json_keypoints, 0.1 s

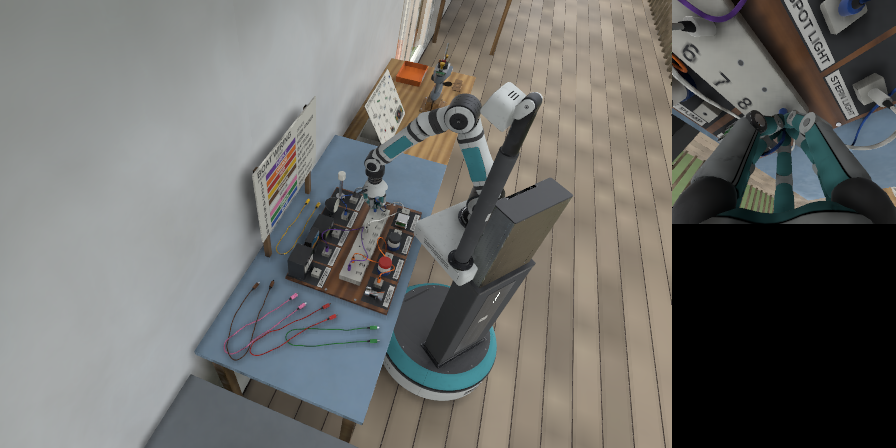R 408 225 886, -6 -10 -99, 63 -77 4, 0, tips 0 -7 145, 7 -2 146, 5 6 146, -5 7 146, -8 -3 146. Base. Camera -575 1032 2196, 56 -35 -76, -49 -87 4
{"arm": {"points": [415.1, 236.8, 1005.4, 402.0, 232.8, 885.7, 414.6, 217.4, 886.5], "thumb": [0.0, -7.2, 145.4], "index": [7.1, -2.2, 146.4], "middle": [5.0, 6.2, 146.3], "ring": [-4.8, 7.4, 145.9], "little": [-7.9, -2.5, 146.1]}, "base": [0.0, 0.0, 0.000]}

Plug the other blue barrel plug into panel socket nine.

{"arm": {"points": [412.4, 235.1, 993.6, 384.3, 247.2, 873.3, 424.7, 197.7, 875.9], "thumb": [0.0, 22.6, 120.5], "index": [-32.9, 10.8, 103.4], "middle": [-20.0, -27.8, 103.4], "ring": [19.2, -26.6, 104.9], "little": [32.1, 10.4, 104.1]}, "base": [-0.1, -0.1, 0.000]}
